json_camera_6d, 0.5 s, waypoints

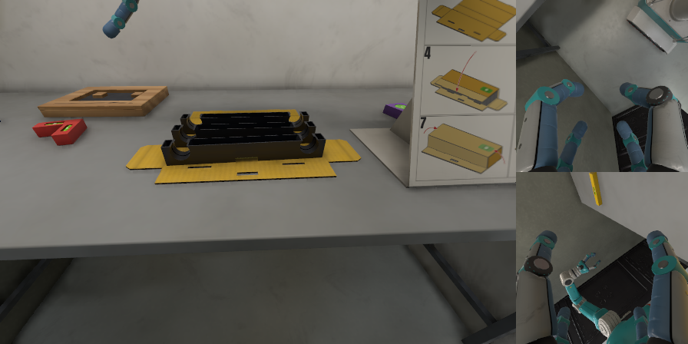R -214 -229 214, -78 61 -16, 61 66 -45, 126, tips 0 -73 123, 72 0 123, 0 72 123, -72 0 123. L -561 74 -55, 0 81 59, 98 -11 15, 60, tips 0 37 123, 37 0 123, 0 -36 123, -36 0 123. Base. Head -21 36. Camera 186, 0 -80 -59
{"right": {"position": [-0.214, -0.229, 0.214], "rotation": [0.171, 0.444, 0.880, 0.606, 0.656, -0.449], "gripper": 0.126, "thumb": [0.000, -0.073, 0.123], "index": [0.072, 0.000, 0.123], "middle": [0.000, 0.072, 0.123], "ring": [-0.072, 0.000, 0.123]}, "left": {"position": [-0.561, 0.074, -0.055], "rotation": [-0.184, -0.577, 0.795, 0.983, -0.110, 0.148], "gripper": 0.060, "thumb": [0.000, 0.037, 0.123], "index": [0.037, 0.000, 0.123], "middle": [0.000, -0.036, 0.123], "ring": [-0.036, 0.000, 0.123]}, "base": [0.000, 0.000, 0.000], "head": [-0.368, 0.636]}

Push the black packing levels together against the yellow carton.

{"right": {"position": [-0.126, -0.203, 0.324], "rotation": [0.446, -0.027, 0.895, 0.799, 0.463, -0.384], "gripper": 0.126, "thumb": [0.000, -0.073, 0.123], "index": [0.072, 0.000, 0.123], "middle": [0.000, 0.072, 0.123], "ring": [-0.072, 0.000, 0.123]}, "left": {"position": [-0.561, 0.073, -0.055], "rotation": [-0.184, -0.578, 0.795, 0.983, -0.110, 0.148], "gripper": 0.060, "thumb": [0.000, 0.037, 0.123], "index": [0.037, 0.000, 0.123], "middle": [0.000, -0.036, 0.123], "ring": [-0.036, 0.000, 0.123]}, "base": [0.000, 0.000, 0.000], "head": [-0.368, 0.636]}
